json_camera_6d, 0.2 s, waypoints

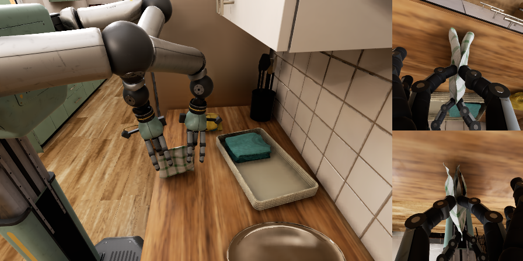R -21 57 790, -17 85 50, 24 53 -82, 0, tips 0 -11 146, 23 80 144, 0 6 147, -23 80 144. L -128 73 767, 23 78 58, -23 -53 81, 0, tips 0 10 145, 23 -78 145, 0 -7 147, -23 -77 145. Base. Camera 1524, -4 -83 -55
{"right": {"position": [-0.021, 0.057, 0.790], "rotation": [0.957, 0.015, 0.289, 0.238, 0.528, -0.815], "gripper": 0.000, "thumb": [0.000, -0.011, 0.146], "index": [0.023, 0.080, 0.144], "middle": [0.000, 0.006, 0.147], "ring": [-0.023, 0.080, 0.144]}, "left": {"position": [-0.128, 0.073, 0.767], "rotation": [-0.945, 0.320, -0.062, -0.235, -0.535, 0.812], "gripper": 0.000, "thumb": [0.000, 0.010, 0.145], "index": [0.023, -0.078, 0.145], "middle": [0.000, -0.007, 0.147], "ring": [-0.023, -0.077, 0.145]}, "base": [0.000, 0.000, 0.000]}

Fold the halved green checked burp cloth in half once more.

{"right": {"position": [-0.020, 0.064, 0.789], "rotation": [0.959, 0.017, 0.284, 0.232, 0.530, -0.816], "gripper": 0.000, "thumb": [0.000, -0.003, 0.143], "index": [0.023, 0.080, 0.144], "middle": [0.000, -0.005, 0.142], "ring": [-0.023, 0.079, 0.144]}, "left": {"position": [-0.127, 0.080, 0.767], "rotation": [-0.943, 0.327, -0.060, -0.235, -0.529, 0.815], "gripper": 0.000, "thumb": [0.000, -0.003, 0.139], "index": [0.023, -0.078, 0.145], "middle": [0.000, 0.014, 0.136], "ring": [-0.023, -0.078, 0.145]}, "base": [0.000, 0.000, 0.000]}
